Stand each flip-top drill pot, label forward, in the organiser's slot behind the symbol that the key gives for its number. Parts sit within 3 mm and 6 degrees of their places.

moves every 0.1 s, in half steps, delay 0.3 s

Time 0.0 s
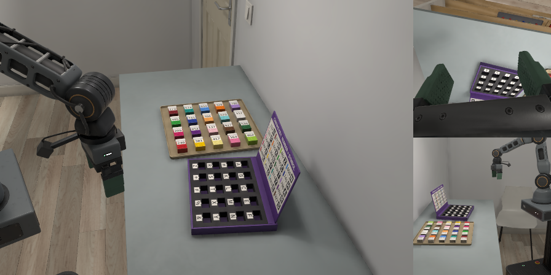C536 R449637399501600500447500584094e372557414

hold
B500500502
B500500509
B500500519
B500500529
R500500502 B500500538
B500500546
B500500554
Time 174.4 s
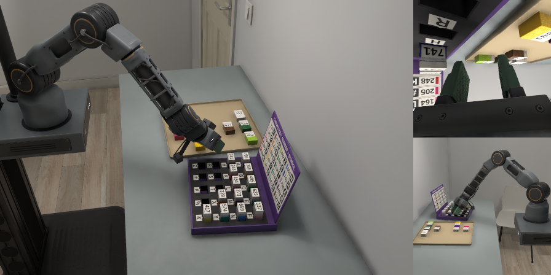C536 R510684494546577545426505567043e430588492

R497502544482466514500
R499502543480466512500
R499502543478468513500
R501502543476470513500
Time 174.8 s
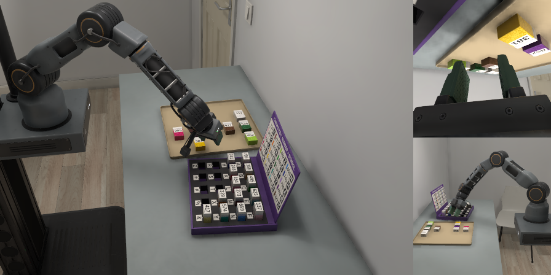C536 R508685504527584547411504545043e432589497

R503502542474472512500
R507502542474474512500
R509502541471474510500
R510502539469476510500
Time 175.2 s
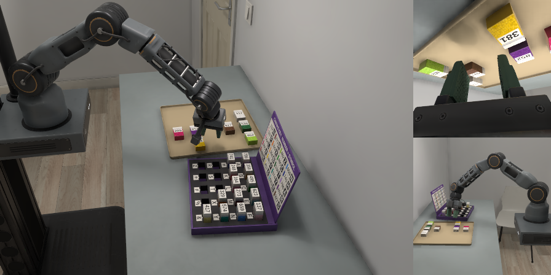C536 R508685513508593537403500522043e435591504

R514500538467478509500
R516500538467480507500
R518500539464480503500
R520500539464482502500
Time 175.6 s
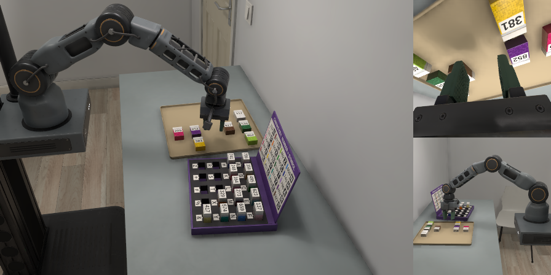C536 R510685521496598517400495504043e438595513

R522500538463484500500
R523500534463486498500
R523500532462488496500
R522498528462488494500
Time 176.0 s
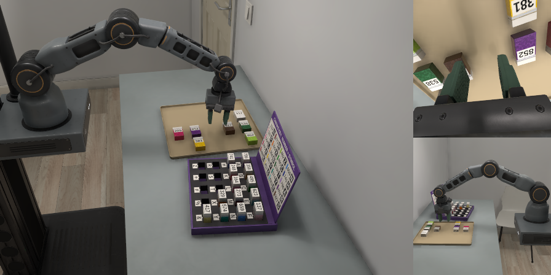C536 R514685529492599490401491492043e441602523

R521498524461490492500
R520498518461490490500
R517502511463492487500
R511504506464492485500
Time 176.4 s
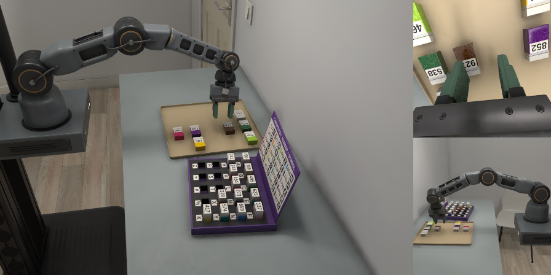C536 R519685536497593463402491485043e443611533

R509510502466492485500
R504514501472494485500
R502512500481496490500
R502506498491498494500
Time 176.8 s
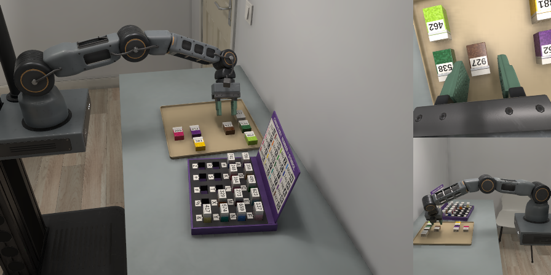C536 R522685539508579440402495481043e443620541

hold
hold
hold
R502518500500502500500
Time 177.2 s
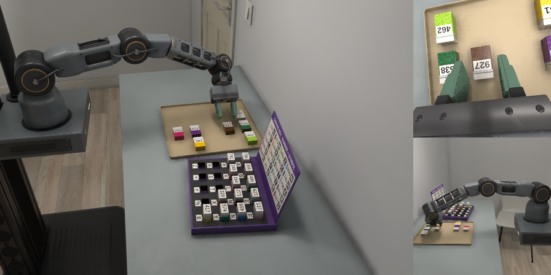C536 R523687539516569429402500478043e442623544

R504534497498502500500
R502540498
R502530498500500500486
R500520500500500500500
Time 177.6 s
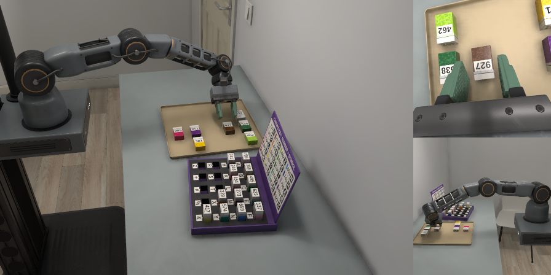C536 R523688539516569429402500479043e442625544

R500510500
hold
hold
hold
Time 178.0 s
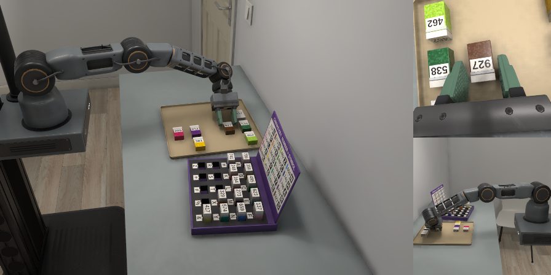C536 R523695538515568428402500479043e443632544

R500494500
R500488500502502498500
R500474498507506494500
R499466496511510492500
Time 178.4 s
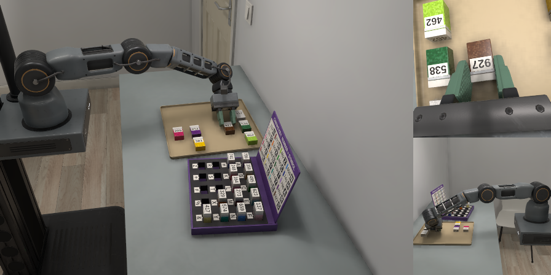C536 R523695539515568428402500479033e443632544

R498468490518516488500
R495478485523522485500
R493486475525524483500
R491490467525524481500
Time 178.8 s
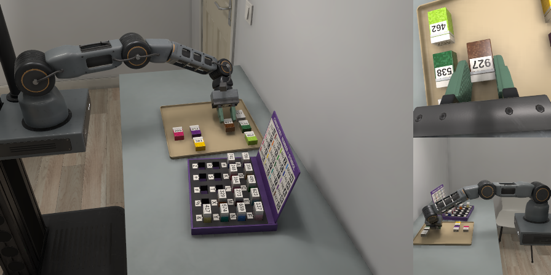C536 R523691538515570430401504483033e443626543

R489492455526524480500
R485490448526524480500
R484488442526524480500
R483486440527524482500
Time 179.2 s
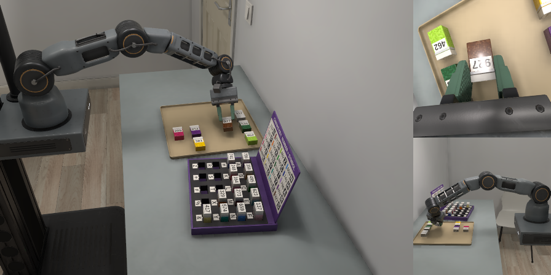C536 R522688533514580441402518501033e442613538

R485486438525524483500
R485486436525526481500
R485486436526526480500
R485486438526524480500
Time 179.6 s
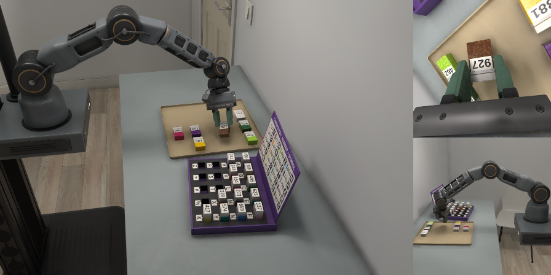C536 R519685522517588455407529523033e439599528

R487486437525524481500
R487486437525524481500
R485486436527524482500
R485486436527524482500
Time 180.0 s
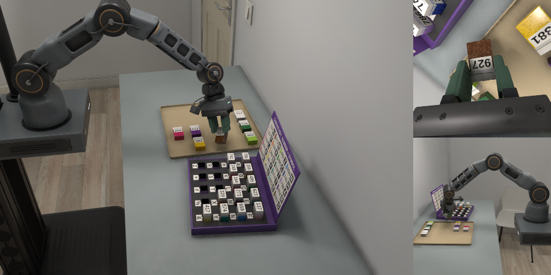C536 R516683508523592469418535545033e435589518

R486484435525524481500
R487484437525524481500
R486486435525524481500
R486486435526524480500
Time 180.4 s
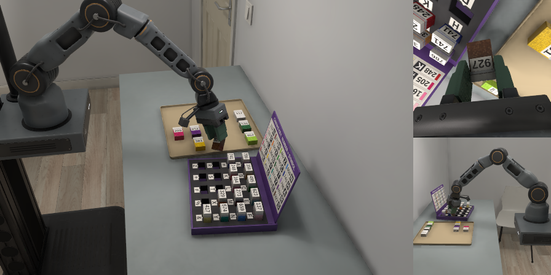C536 R513680495531593482433535565033e430583509

R487486437526524480500
R487484439526524480500
R489486445525524481500
R492488453525524481500
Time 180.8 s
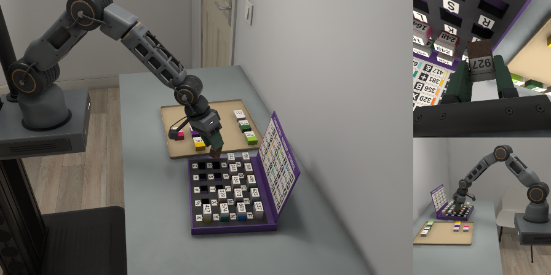C536 R510677481542590493450529582033e425579500

R494492462526524480500
R498500472526524480500
R505516483525524481500
R508530490523522483500
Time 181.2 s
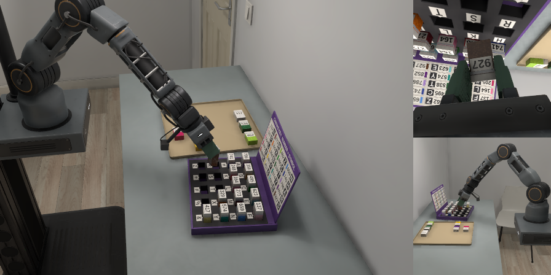C536 R508674470554584501469519593033e421578493

R511536496518516488500
R510534498511510492500
R506526501505506495500
R504516501
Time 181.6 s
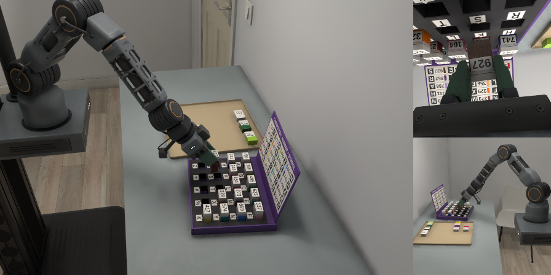C536 R508677465565576506487504599033e421580489

hold
hold
hold
hold
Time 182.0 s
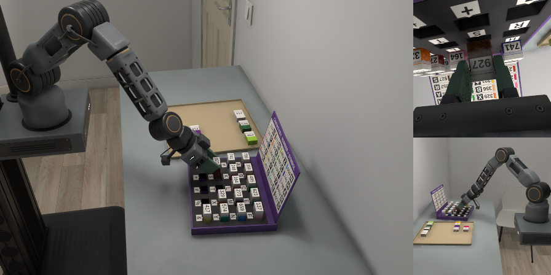C536 R510682465569573506492499600033e424584487

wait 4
R504502501
R506504501
R506506501
R502508500
R500510500
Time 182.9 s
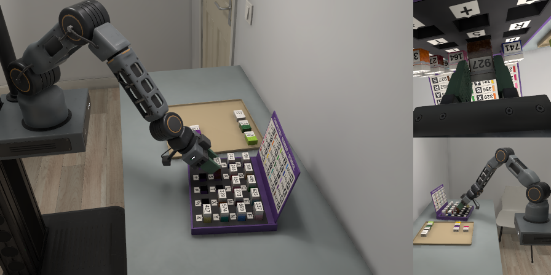C536 R510683465569573506492499600033e424584487

R500510500
R500510500
R500512500
R500512500
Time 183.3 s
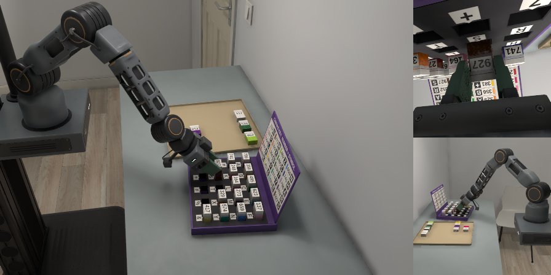C536 R511685465569573506492499600033e426586487

R500512500
R500512500
R500512500
R500510500
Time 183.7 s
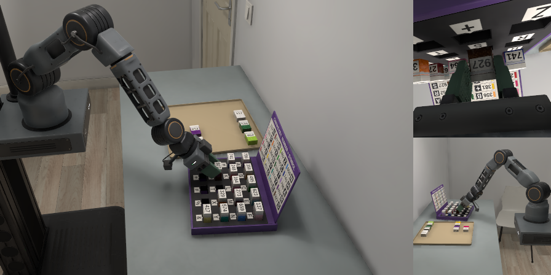C536 R511687465568573506492499600033e427587486

R500506500
hold
hold
R498500500500498500510
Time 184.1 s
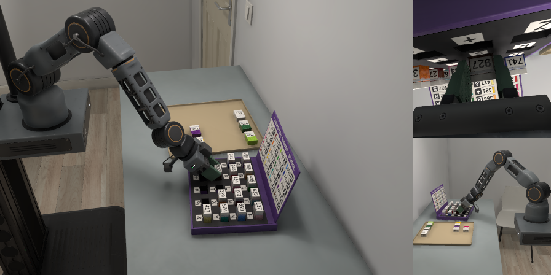C536 R511689465568573506492499600033e428589486

hold
R500500500500500500500
hold
hold
hold
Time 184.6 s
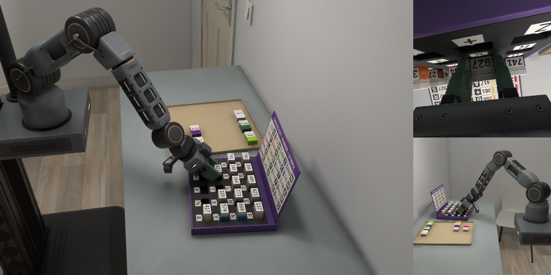C536 R511689465569573507491499600033e428589485

hold
R496496501
R492492500500498500500
R482484500500488502500
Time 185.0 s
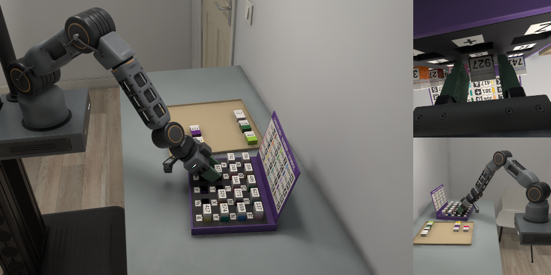C536 R511690465568573506491499600043e428589485

R472476502500480502500
R473476508501470504500
R479484515502464508500
R486494519502462510500
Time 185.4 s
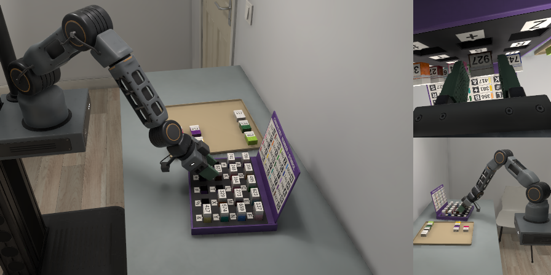C536 R508687465567573510486499599043e426587485

R489500525501460512500
R493502534499460513500
R492502540499462515500
R489502545497462515500
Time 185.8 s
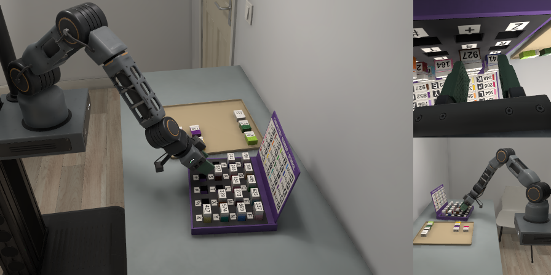C536 R504684468559576527462497592043e423585484

R487502548497462517500
R488502551495464517500
R489502553492466518500
R489500553490466519500
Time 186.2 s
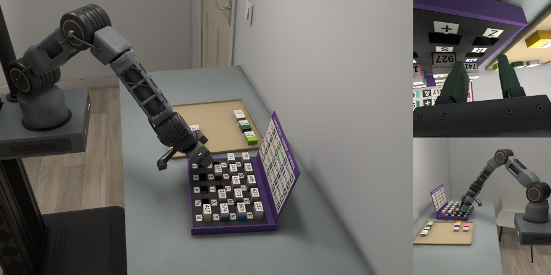C536 R502685477541582540438493578043e425587485

R488500551488466519500
R488502550488466519500
R488502550486468519500
R488502550481468518500
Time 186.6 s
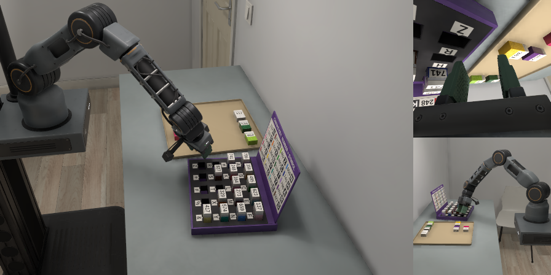C536 R499685488519589542422488561043e428587490

R488500550479470517500
R489500547477470517500
R489500547477472515500
R489502547474472514500
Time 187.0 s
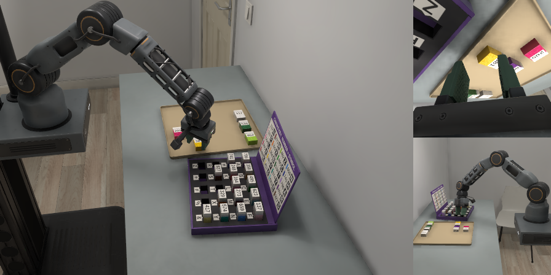C536 R497685498498595532411483543043e432588497

R491500547472474512500
R491500545471474510500
R493500544471474508500
R493500544469476507500
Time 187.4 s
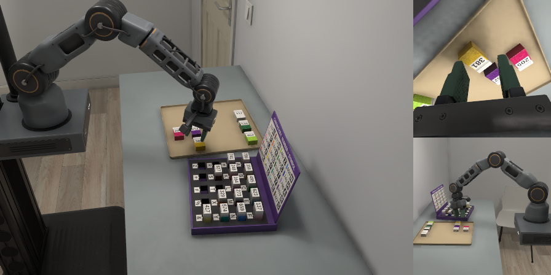C536 R494685508483598512406480527043e434589507

R493500544466476503500
R495498544467476501500
R495498544467478499500
R496498540467478497500
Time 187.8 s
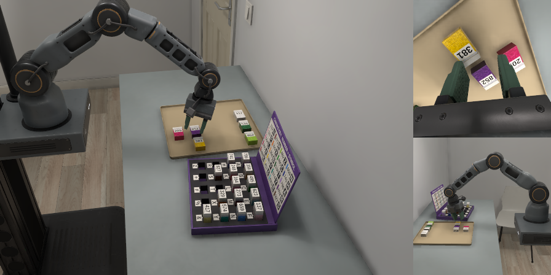C536 R493685518477596487403479515043e435590517

R498498537466478493500
R498498531467478490500
R499498525469478488500
R502500518468478486500
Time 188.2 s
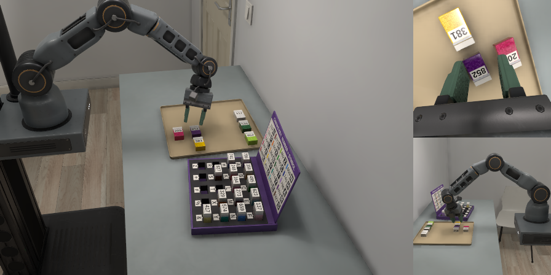C536 R492685526484590460401483503043e434590528

R505502513470478484500
R504508507474480483500
R503514504478482484500
R502514500483488489500
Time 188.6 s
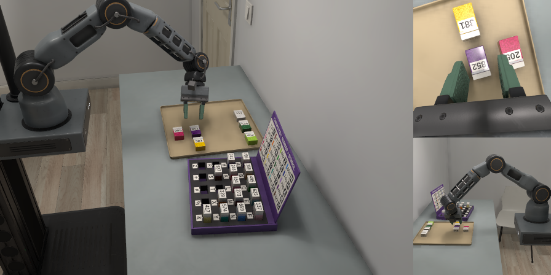C536 R492685531500579439401492490043e432591537

R502510498491494494500
hold
R500500500
R500500500500500500500
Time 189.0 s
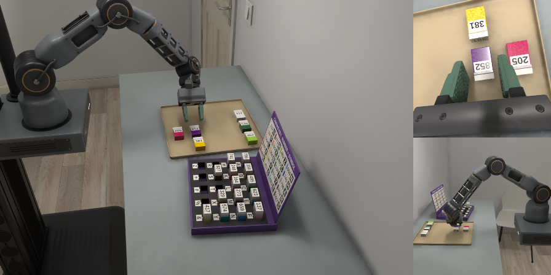C536 R493687532514569429402499480043e431593542

R500500500
R500502500
R502516502
R502532502
R502538500
R502532500500498500486
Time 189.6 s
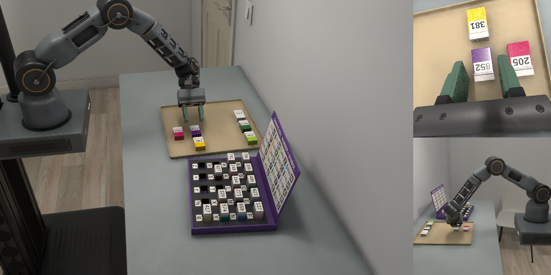C536 R493688532515568429402500479043e431594542

R500520500
R500510500
hold
hold
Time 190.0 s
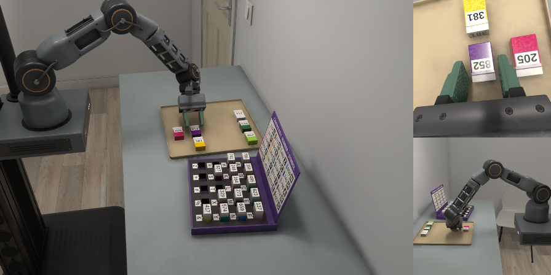C536 R493694532515568429402500479043e434598543

hold
hold
R500500500
hold
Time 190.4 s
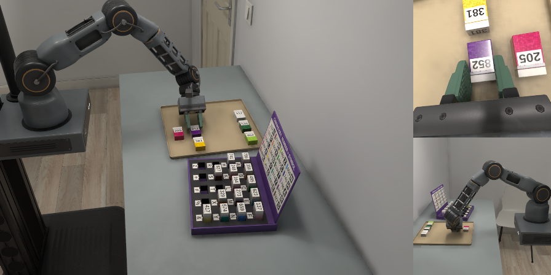C536 R493696532516568429402500478034e434599543

hold
R500494500500502500500
R500488500502504502500
R498472500510508508500
R496458501517512513500
R496454499524518515500
R497460495528520517500
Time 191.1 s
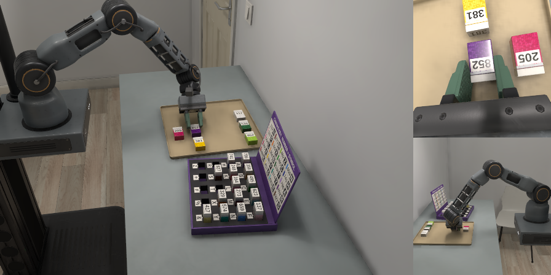C536 R493694532513569429402499480033e434599543

R498474492530522518500
R498484488532522516500
R500490482533522511500
R501490475533520510500
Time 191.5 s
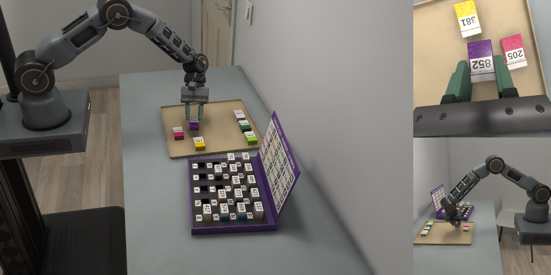C536 R492685532497582442401490492033e432592538

R502490471534520507500
R504490469534522505500
R505488466533524501500
R505488466533522499500
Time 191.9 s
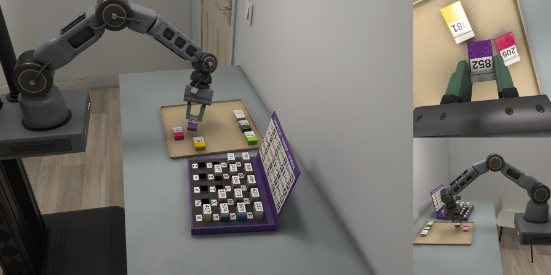C536 R492683527482592465402482504033e433590530

R505490466532522497500
R507490466532524495500
R509490463531524493500
R509490463531524490500
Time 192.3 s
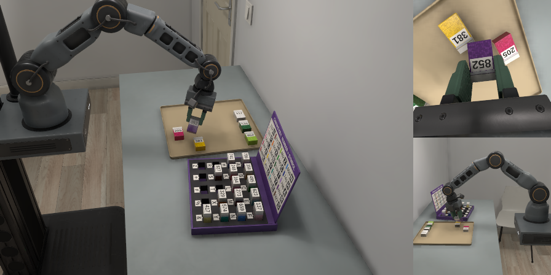C536 R493681521477597491403479515033e433588520

R509494463528526488500
R509494463528528486500
R511494463525528484500
R513494463523528483500
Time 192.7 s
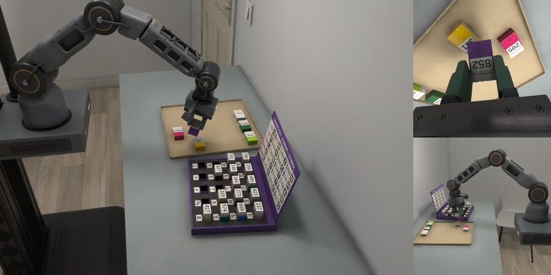C536 R495679513484597517406480527033e432586510

R511496463521530481500
R512498461519530482500
R512498459516532480500
R512498459514532481500
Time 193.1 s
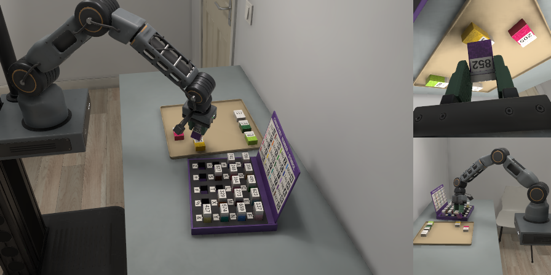C536 R498678505500593536411484542033e429584502

R512498459510534481500
R512500459508534482500
R512502459507536482500
R511504457507536482500
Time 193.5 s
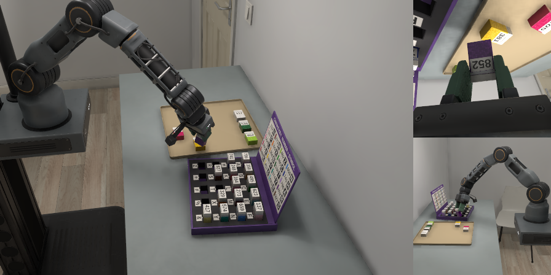C536 R500677497523587544421490560033e426582496

R512504459505536483500
R511504463503538485500
R508504468501538487500
R508504472499538488500
